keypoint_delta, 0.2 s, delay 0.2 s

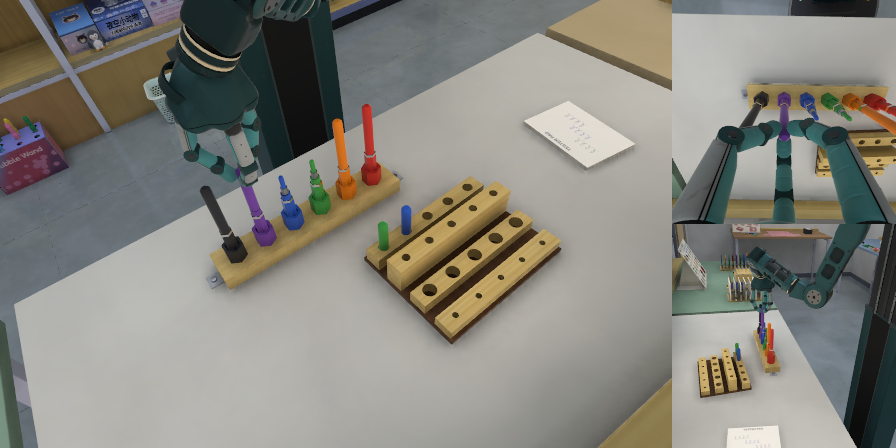R -167 376 413, 0 100 0, 100 0 8, 9, tips 0 -12 152, 11 7 151, -11 6 152. Camera 546, -9 77 64, 99 11 0

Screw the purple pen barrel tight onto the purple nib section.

R500499499495500509504501495t500498500i501500500m499500500
